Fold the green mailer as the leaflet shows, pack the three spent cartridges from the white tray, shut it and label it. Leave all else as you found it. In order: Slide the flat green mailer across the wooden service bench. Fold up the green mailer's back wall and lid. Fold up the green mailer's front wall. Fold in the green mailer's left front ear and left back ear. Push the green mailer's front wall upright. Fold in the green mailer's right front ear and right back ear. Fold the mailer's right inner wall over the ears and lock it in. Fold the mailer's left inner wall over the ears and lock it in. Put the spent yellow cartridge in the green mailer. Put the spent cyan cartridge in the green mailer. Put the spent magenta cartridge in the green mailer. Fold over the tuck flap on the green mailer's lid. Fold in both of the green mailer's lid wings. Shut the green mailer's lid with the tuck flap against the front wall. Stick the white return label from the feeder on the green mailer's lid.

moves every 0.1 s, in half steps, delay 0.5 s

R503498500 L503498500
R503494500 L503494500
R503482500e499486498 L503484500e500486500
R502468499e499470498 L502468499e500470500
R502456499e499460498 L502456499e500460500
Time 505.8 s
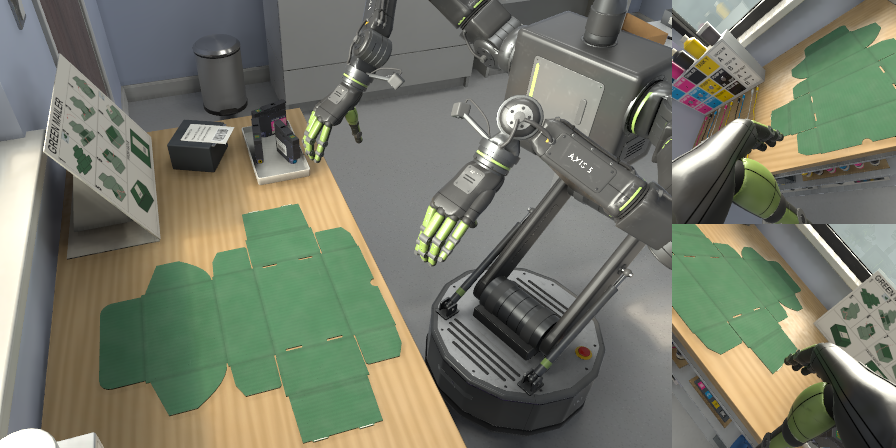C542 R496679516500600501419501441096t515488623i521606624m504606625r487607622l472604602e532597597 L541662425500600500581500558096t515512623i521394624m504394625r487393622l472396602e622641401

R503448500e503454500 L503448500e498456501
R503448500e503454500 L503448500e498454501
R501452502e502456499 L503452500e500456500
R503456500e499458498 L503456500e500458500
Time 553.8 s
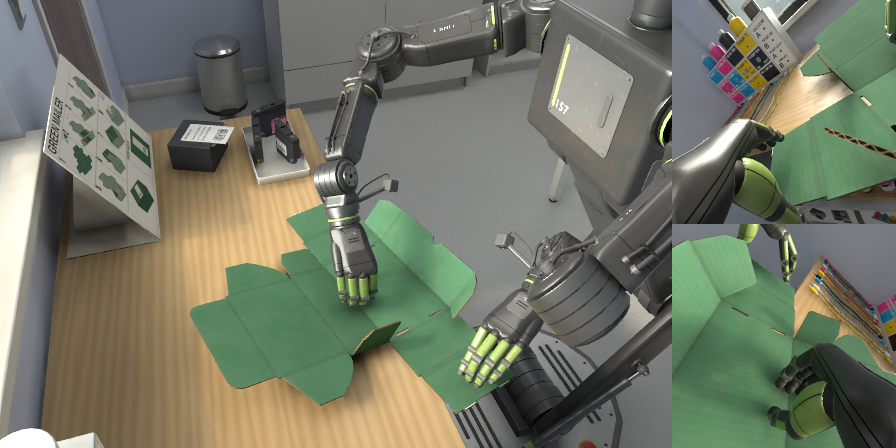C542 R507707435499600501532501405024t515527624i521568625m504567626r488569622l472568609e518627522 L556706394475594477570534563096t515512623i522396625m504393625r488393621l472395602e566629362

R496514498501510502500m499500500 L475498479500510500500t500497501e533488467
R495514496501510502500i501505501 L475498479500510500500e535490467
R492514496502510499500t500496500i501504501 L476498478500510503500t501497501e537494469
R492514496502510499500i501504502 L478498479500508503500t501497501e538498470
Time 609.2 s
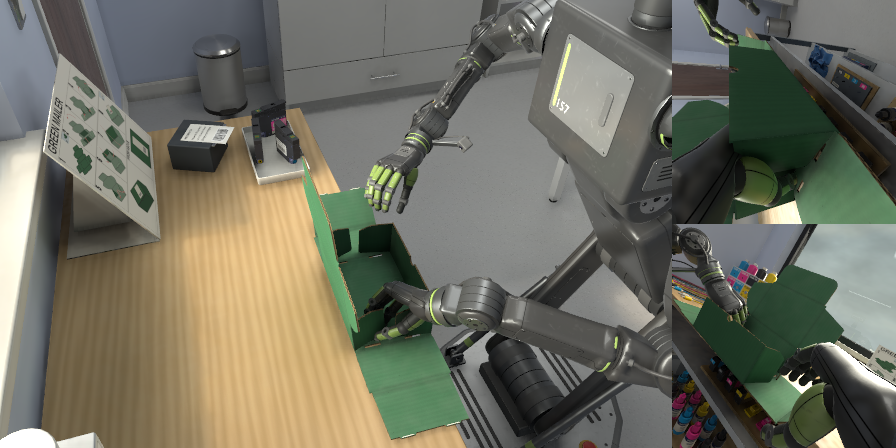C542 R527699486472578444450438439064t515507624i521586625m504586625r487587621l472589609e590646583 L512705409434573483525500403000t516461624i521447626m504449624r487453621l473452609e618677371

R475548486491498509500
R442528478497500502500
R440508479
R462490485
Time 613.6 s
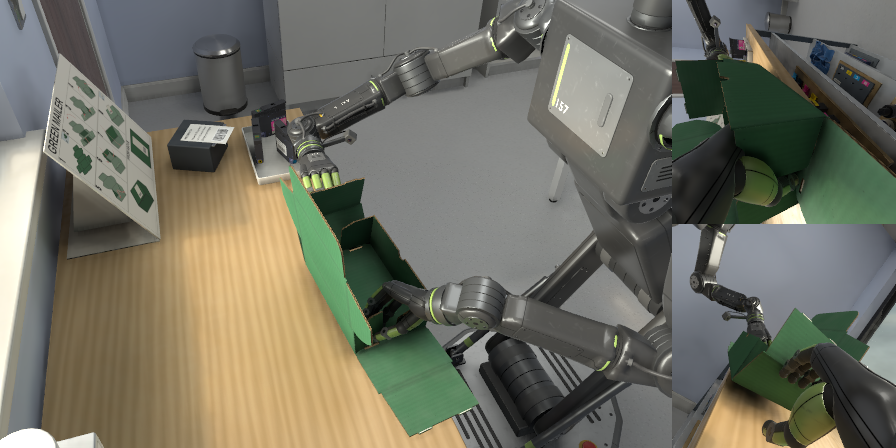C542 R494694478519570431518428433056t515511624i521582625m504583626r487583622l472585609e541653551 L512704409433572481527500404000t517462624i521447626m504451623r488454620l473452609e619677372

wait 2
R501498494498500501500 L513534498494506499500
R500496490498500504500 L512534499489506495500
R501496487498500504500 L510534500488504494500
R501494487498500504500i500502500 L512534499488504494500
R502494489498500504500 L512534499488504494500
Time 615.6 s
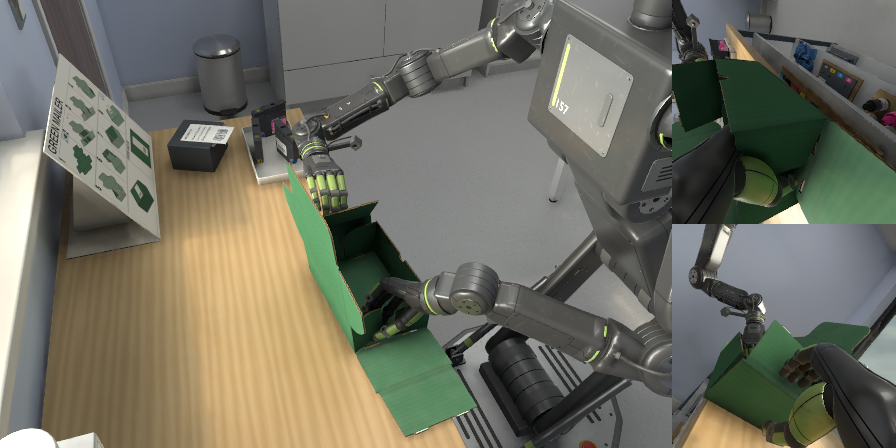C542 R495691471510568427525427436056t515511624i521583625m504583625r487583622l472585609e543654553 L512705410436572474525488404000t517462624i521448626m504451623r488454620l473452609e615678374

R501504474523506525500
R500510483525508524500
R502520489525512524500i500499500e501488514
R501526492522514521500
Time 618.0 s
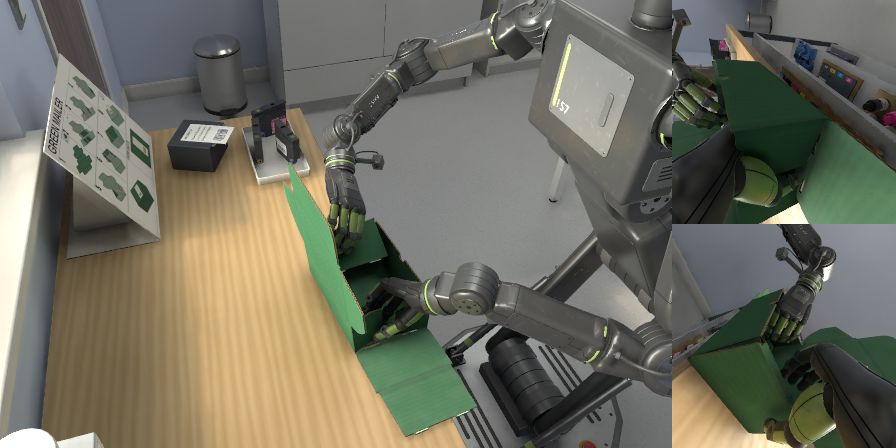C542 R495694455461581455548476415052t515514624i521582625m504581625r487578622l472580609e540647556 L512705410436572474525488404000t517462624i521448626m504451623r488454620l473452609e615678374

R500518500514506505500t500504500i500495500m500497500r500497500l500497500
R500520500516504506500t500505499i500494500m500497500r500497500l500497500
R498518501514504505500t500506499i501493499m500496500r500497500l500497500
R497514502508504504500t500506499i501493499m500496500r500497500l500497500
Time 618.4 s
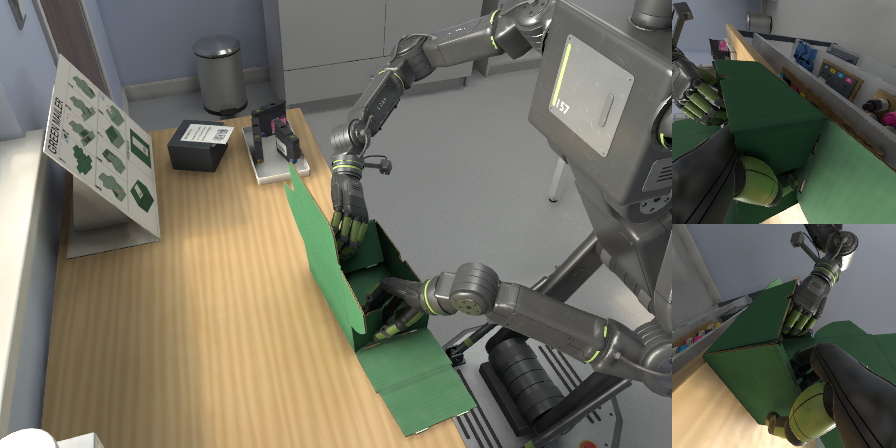C542 R495698455453581465543487411041t515522624i520577625m504578625r487575622l472576609e540645557 L512705410436572474525488404000t517462624i521448626m504451623r488454620l473452609e615678374

R498512504t500494501i501499500m500498500r500502500l500502500
R497508502
Ri500501500
R499500498i500500501
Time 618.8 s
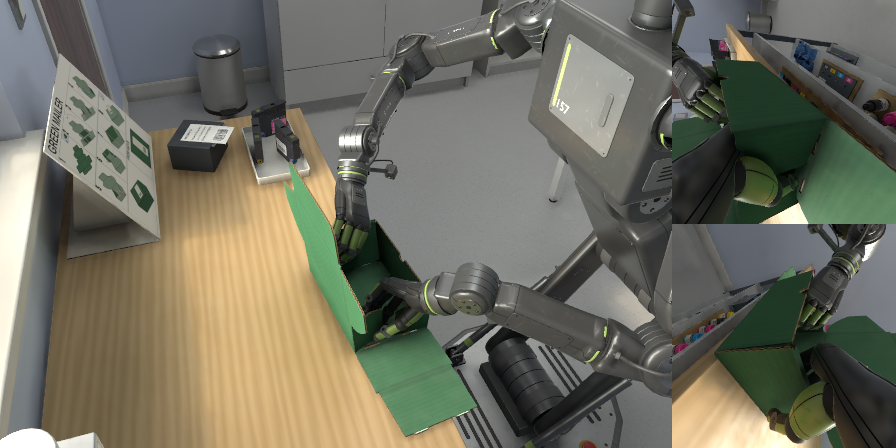C542 R495701456448582474540496408034t515526624i520574625m504575625r487571622l473573609e539645556 L512705410436572474525488404000t517462624i521448626m504451623r488454620l473452609e615678374

hold
Rt500505500i500501500m500496500r500495500l500494500
R499498498502500499500t500505500i500500499
R498496501m500501500r500495500
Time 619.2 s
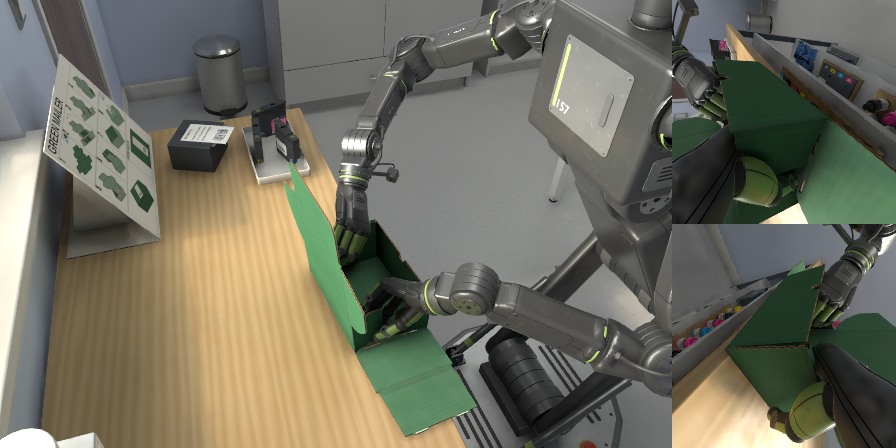C542 R494704457446581478538500408032t515524624i521572625m504572625r487571622l473573609e539646555 L512705410436572474525488404000t517463624i521448626m504451623r488454620l473452609e615678374

R498494501t500504500l500495500
R498494501m500501500r500500499l500495500e494490502
R499492498t500503500r500499499e494490502
R499492498t500503500i499500500l500496500
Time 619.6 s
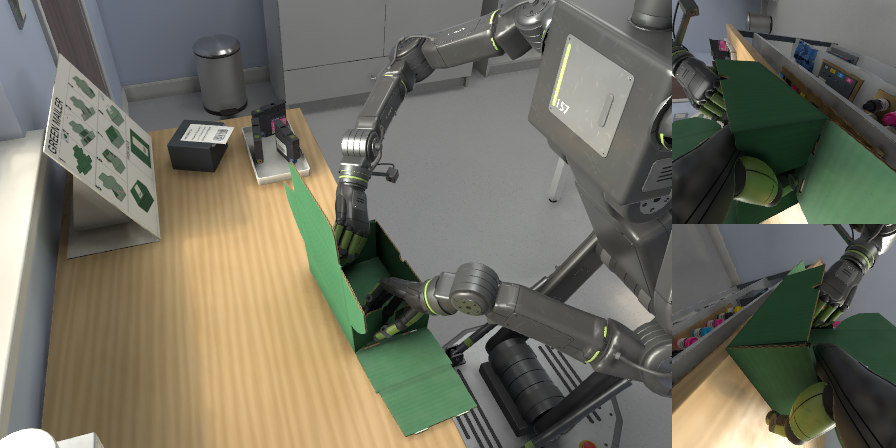C542 R494704457446581478539500408035t515523624i521574626m504572625r487571622l473573609e539646555 L512705410436572474525488404000t517463624i521448626m504451623r488454620l473452609e615678374

R499494498t500503500r501500500l500496500
R499494498t500503500l500501500
R499494498t499503500
R497494500t499503500i501500500l500501500
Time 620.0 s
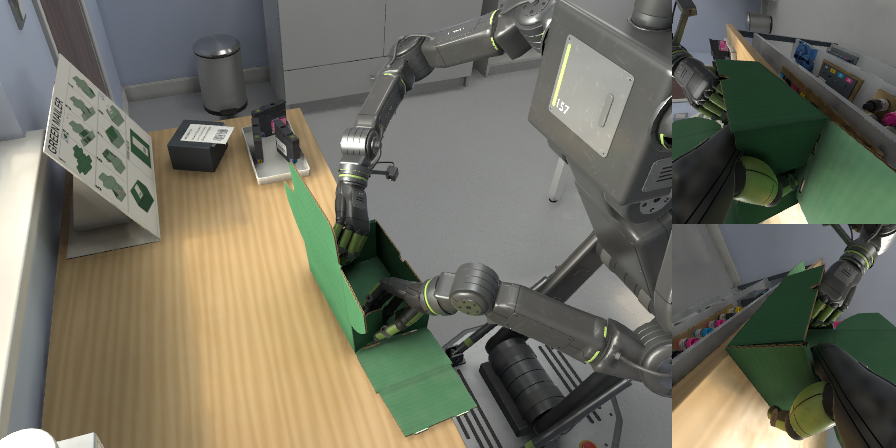C542 R494703458447582478539500408030t515529624i521575625m504573625r487569622l473565609e538644556 L512705410436572474525488404000t517463624i521448626m504451623r488454620l473452609e615678374

Rt500503500r499500500
R500496500t500503500
Rt500503500
R499498498t500503500
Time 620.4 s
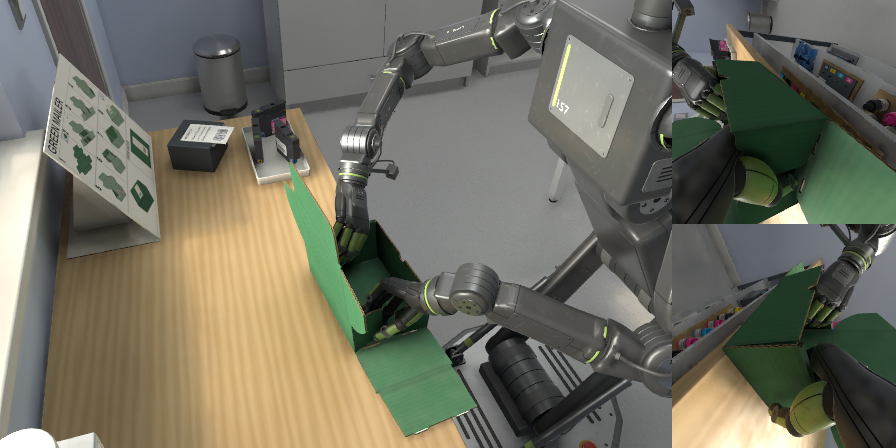C542 R494702457447582478539500408027t516532624i520575625m504573626r488570622l473564609e538644556 L512705410436572474525488404000t517463624i521448626m504451623r488454620l473452609e615678374

Rt500503500
Rt500503500
Rt500504498i499496499m500497499r500499500l500506500
Rt502519492i499488498m500493498r501497499
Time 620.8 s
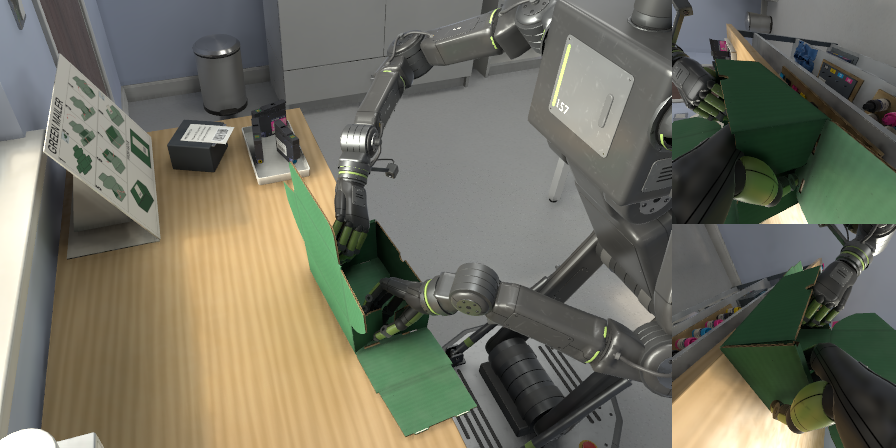C542 R494701458447582478539500408024t515536624i521576625m504574626r487570622l473564609e538643556 L512705410436572474525488404000t517463624i521448626m504451623r488454620l473452609e615678374

Rt504532482i499480495m500488496r501495499
R502498496499498498500t505535479i500480495m500489496r500495499
Rt505533480m500489496r500495499l500498500
Rt505532482m500491498r500495499
Rt504528484i499489497r500494499
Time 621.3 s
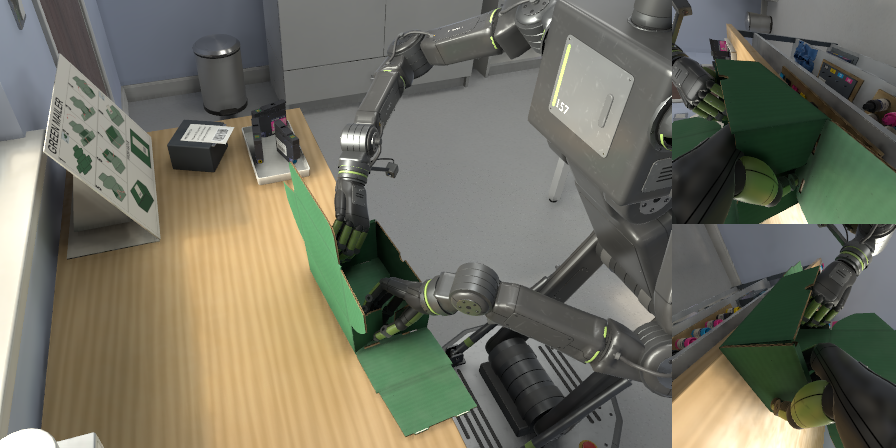C542 R494701458447582478539500408021t515538624i521576625m504573626r487570622l473566609e538643556 L512705410436572474525488404000t517463624i521448626m504451623r488454620l473452609e615678374

Rl500498500
Rt504529483
Rr501496499
R504494492l500501500
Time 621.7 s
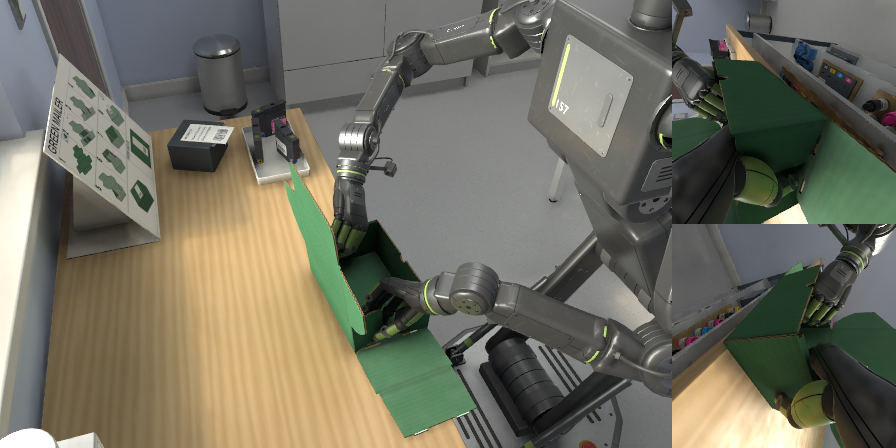C542 R494701459447582478539500408004t516547621i521565623m504566623r488567621l473570609e538643556 L512705410436572474525488404000t517463625i521448626m504451623r488454620l473452609e615678374

R503494493i500489496
R501494494
R502494496t504528483i500488496r500495498
R502494496m501493497l500499500
Rt504529483i499486496m501491497r500493498l500498500
hold
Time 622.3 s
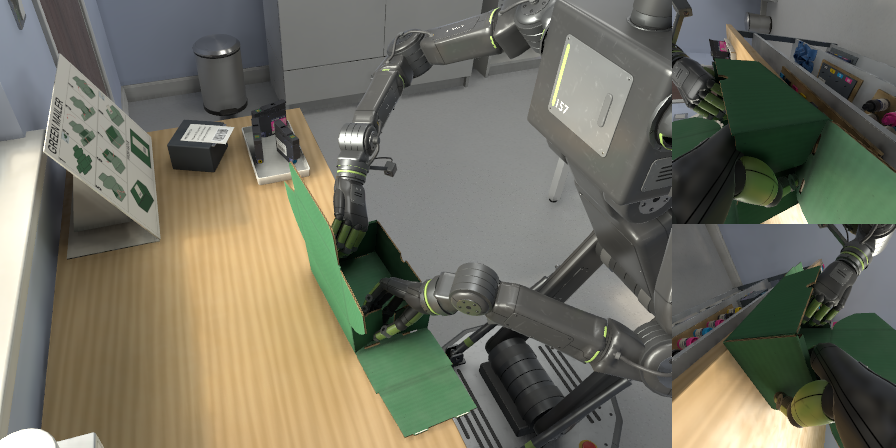C542 R494701459447582478539500408004t515547622i521565624m504566624r488566621l473567609e538643556 L512705410436572474525488404000t517463625i521448626m504451623r488454620l473452609e615678374

Rl500498500
R501498494
R501506494
R501516494500502500500
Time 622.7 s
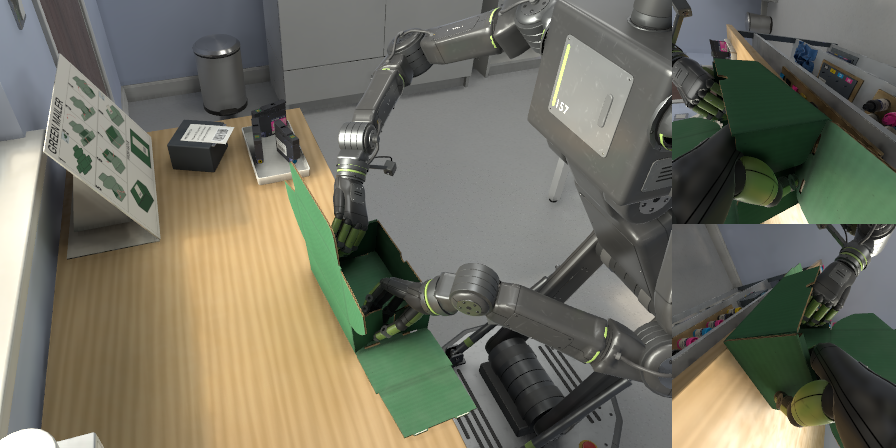C542 R494701459447582478540500408003t516547621i521565624m504566624r487566621l473567609e538643557 L512705410436572475525489404000t517463625i521448626m504451623r488454620l473452609e615678374

R503522493m500492497r501493497l500500499
R501530494499502498500
R501530494500502497500t506532480i500486495r501496499l500499500
hold
R501530494
hold
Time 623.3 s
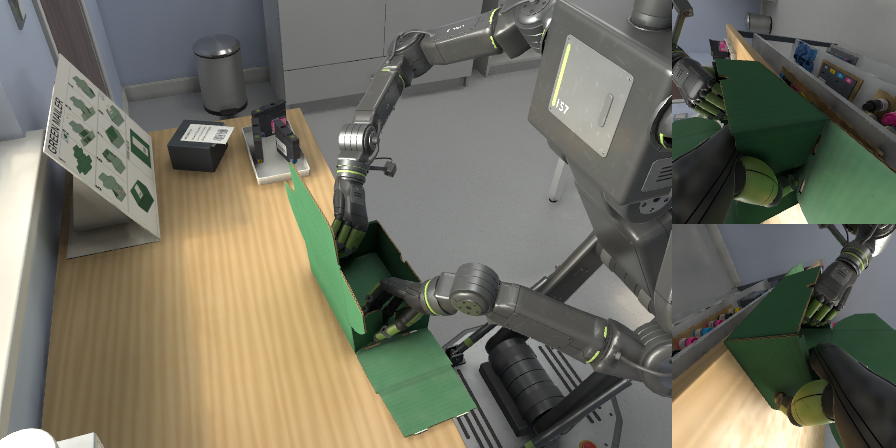C542 R494702459447582477539500408003t515547622i521565624m504565624r487565621l473566609e538643556 L512705410436572474525488404000t517463625i521448626m504451623r488454620l473452609e615678374

hold
R501532492t504525487i500489497m500494498r500497499l500499500
R503536490t501509496i500496499m500498499r500499500l500499500
R503540488t500499500i500501500m500501500r500501500l500501500
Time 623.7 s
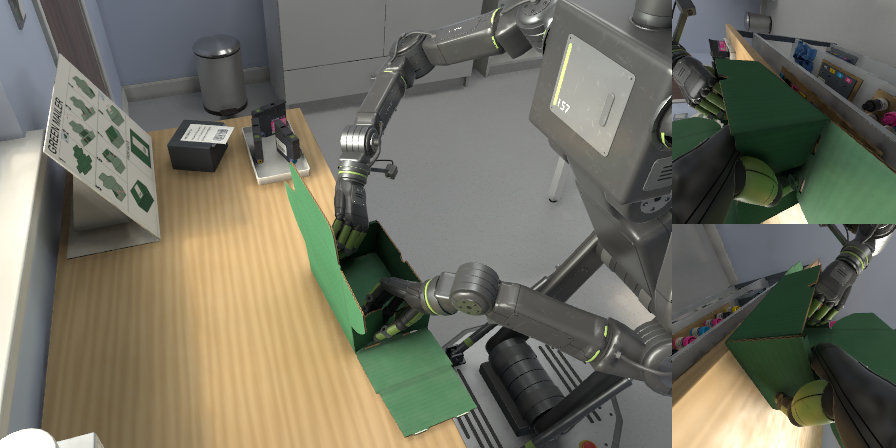C542 R494702459446581476538499408003t514547622i521564624m504565624r488566621l472567609e539644556 L512705410436572474525488404000t517463625i521448626m504451623r488454620l473452609e615678374

R502540486
Rr500501500l500499500
R502526496i500499500m500498500r500496500l500499500
Rt503507498i500496500m500495500r500496500
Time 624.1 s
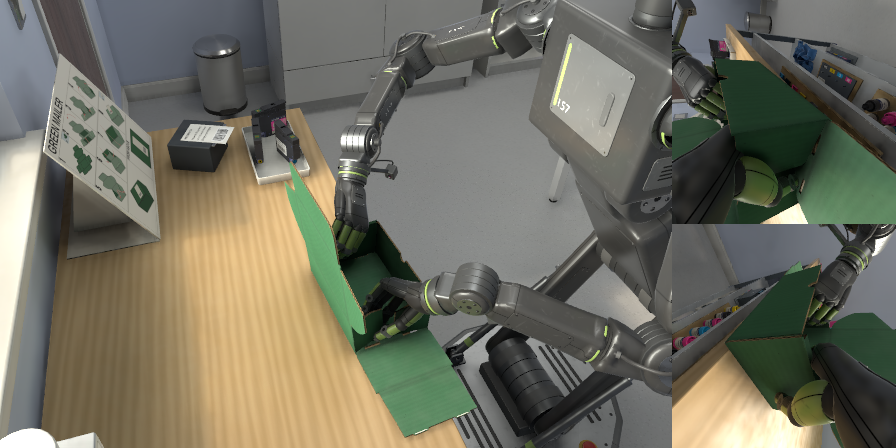C542 R494702458446581476538499408003t514546622i521564624m503565624r488566621l472567609e539645556 L512705410436572474525488404000t517463625i521448626m504451623r488454620l473452609e615678374

Rt504509497i500493500
Rt504510497
Rt505511497
Rt505513496
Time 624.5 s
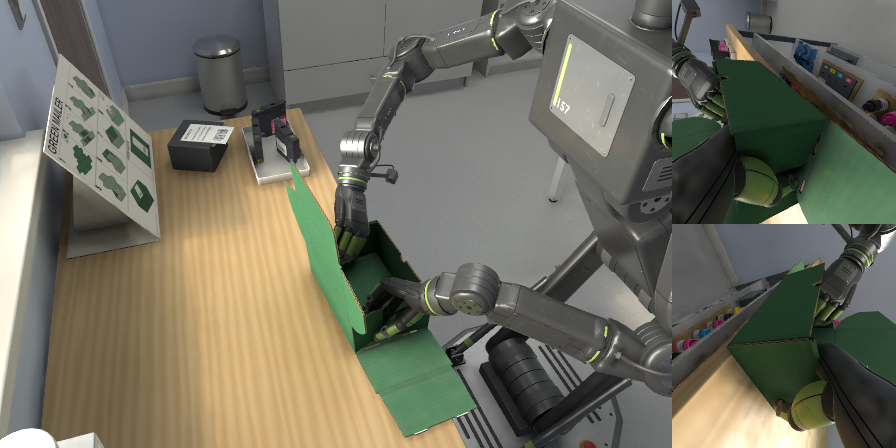C542 R494705457448582477538498408012t512539624i521565624m504566624r488567621l472567609e538645555 L512705410436572474525488404000t517463625i521448626m504451623r488454620l473452609e615678374

Rt506514495i500498499
Rt506515495
Rt507516494i500497499
R502522496t507513494i500500499m500503500r500503500l500503500
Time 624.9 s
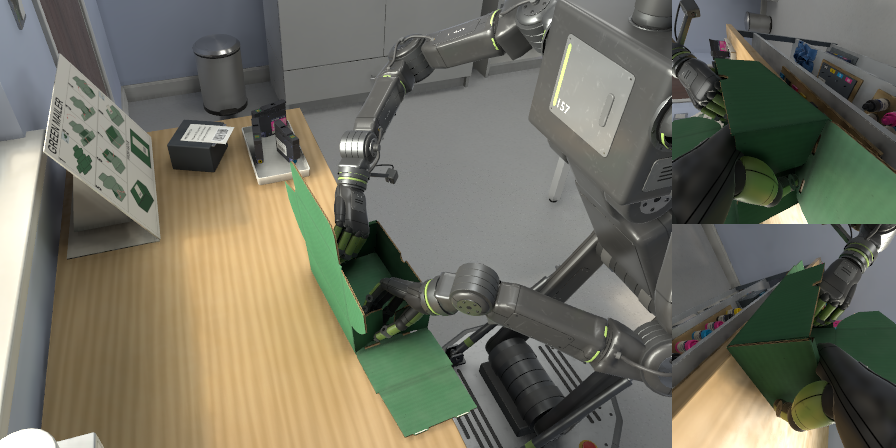C542 R494705457448582477538498408006t511539624i521560624m504561624r488563621l472566609e538645555 L512705410436572474525488404000t517463625i521448626m504451623r488454620l473452609e615678374

R504510495t507493498i500512500m500512501r500511500l500511500
R506498495501500502500t507488499i500516501m500513501r500511500
R504492492505502496500t506484499r500509500
R500488493509502491500t501485501i500505501
R497490490513502483500t497490502
R498494487517504476500t496495502
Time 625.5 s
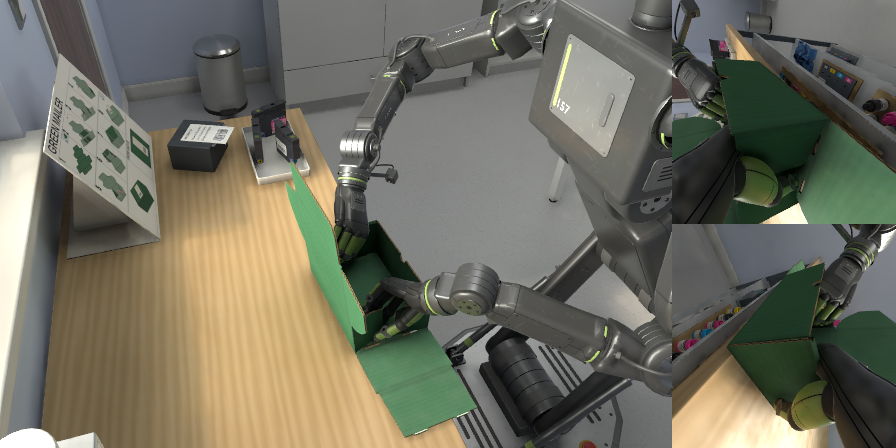C542 R494705457448582478538499407007t513539623i521560624m504563624r488565621l472568609e538645555 L512705410436572474525488404000t517463625i521448626m504451623r488454620l473452609e615678374

R498496487517504476500t496498501
R497500490514502482500
R498506494507502490500
R499514498
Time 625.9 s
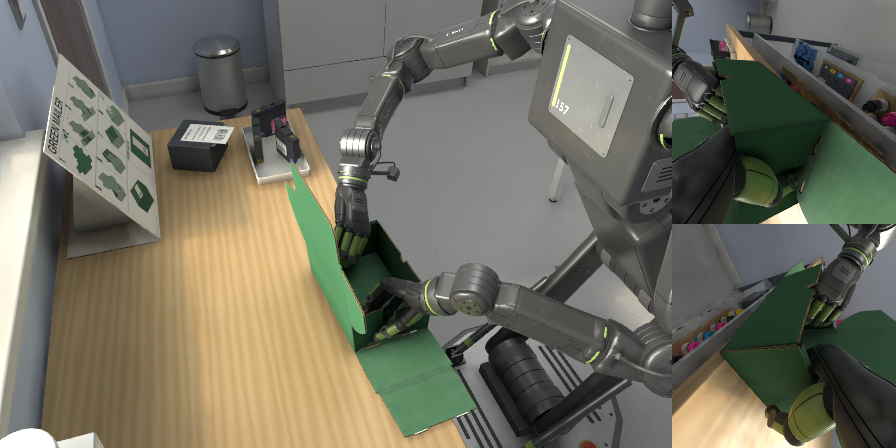C542 R495703456451585481537501407035t520524622i521575625m504574625r488575621l472577609e537645553 L512705410436572474525489404000t517463625i521448626m504451623r488454620l473452609e615678374

R500522500
R500526500
hold
R500512500
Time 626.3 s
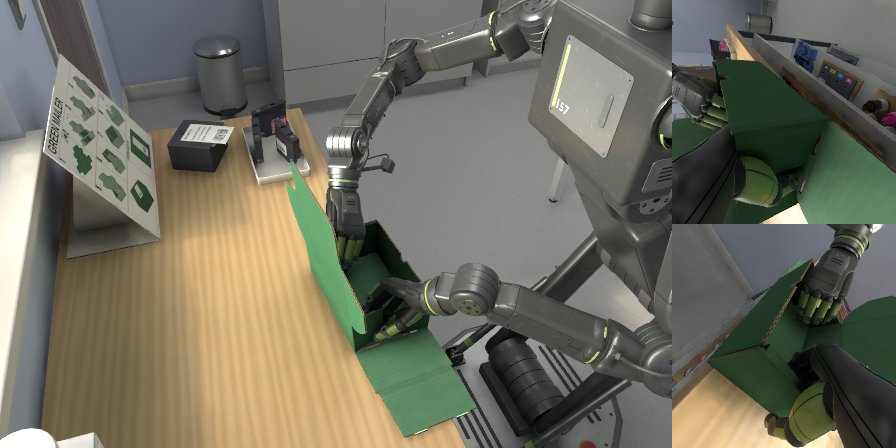C542 R495703455465593492536506407041t515519624i521575625m504575625r488576621l472577609e532644546 L512705410436572475525489404000t517463625i521448626m504451623r488454620l473452609e615678374

Ri501502501
hold
Lt500487496i500507497
Ri501503501 L508528497t500496499i500502499
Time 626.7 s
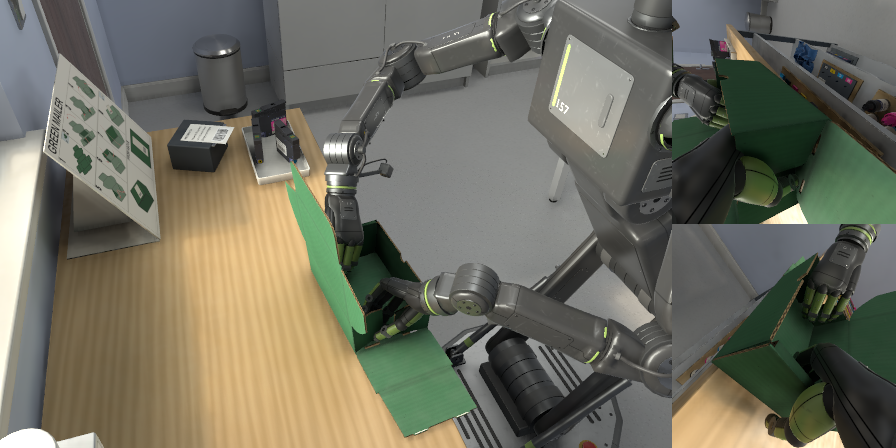C542 R495706454466594493535506407040t515519624i521574625m504575625r488576621l472577609e532645545 L512705410436572474525488404000t517463625i521448626m504451623r488454620l473452609e615678374

Ri501504501 L506524498t500501500i500499500m500499500r500499500l500499500
L503516498t500503500i500497500m500496500r500496500l500496500
Rt501501501 L503506498498502501500t500504499i500494500m500494500r500494500l500495500
Ri501505502 L502492496t498515499i500481500m500483501r499481501l499479501
L499474496500500503500t497530498i500465499m500472502r499471502l499470501
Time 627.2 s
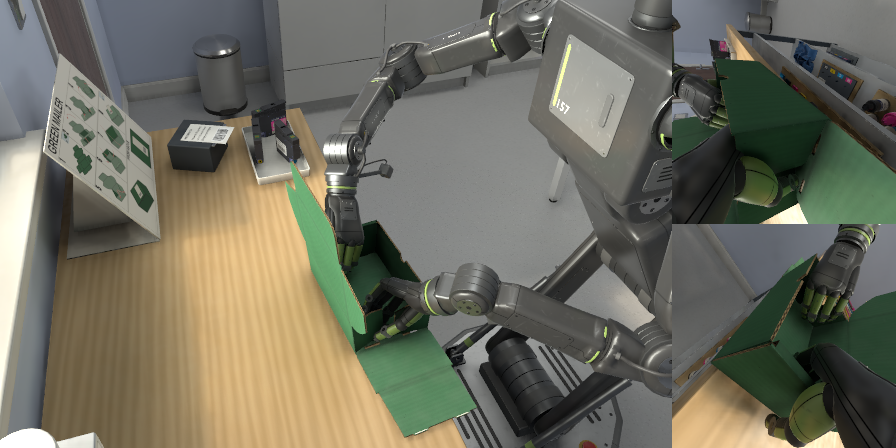C542 R495706454466594492535505406040t515519624i521573625m504575625r488576621l472577609e532645545 L512705410436572474525488404000t517463625i521448626m504451623r488454620l473452609e615678374

Ri501506501 L499448496t497535497i500473500r500468501l499470501
L501430494t498518499i501484500m500482501l500484500e482486481
Ri500507501 L506420491504500495500t500501500m500491500r501489499l501493499e470480475
Ri500507501 L516420488508500484500t500493501i500499500l501496499e464476474
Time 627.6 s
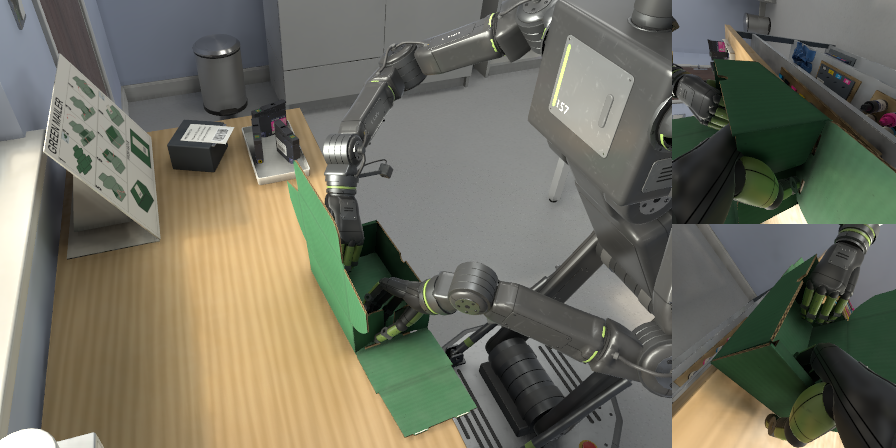C542 R495706454467594492535505407040t515519624i521573625m504575625r488576621l472577609e532645545 L512705410437573474525487404005t518467625i520447625m504447623r488451620l473449609e615678374

Rt499500499 L547426473513498471500t500494501m500498500
Ri501508501 L578440458522494462500m500499500
L587470450533484474500
Rt500499500i501508501 L581500444539470492500
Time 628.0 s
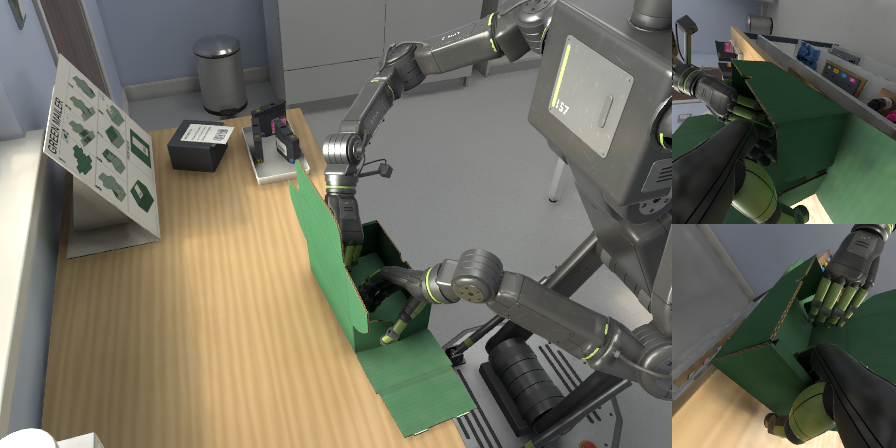C542 R495706454467594492535504407039t516519625i521573625m504575625r488576621l472577609e532645545 L512693409436573474525488404069t515500623i521414625m504417625r487416622l472415610e611675370

Ri500509501 L574520439543462501500
L569528438544462503500
Ri500510501 L566536438541462502500
L563544440541462502500e621502558
